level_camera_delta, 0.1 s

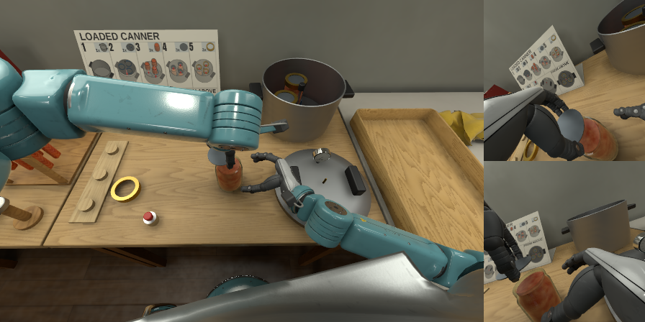R 25 449 272, -84 46 28, 32 0 95, 85, tips 15 -4 124, 24 97 126, 6 97 126. L -50 382 288, 0 100 0, 53 0 -85, 63, tips 16 -8 125, 24 -85 125, 6 -86 126. Base. Camera 1321, 0 82 57, 100 0 0

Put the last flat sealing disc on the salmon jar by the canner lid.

R496510492501502502499t500499500i500500500m500499500 L513497496500503500485t500497500i500502500m500502500 B500500500
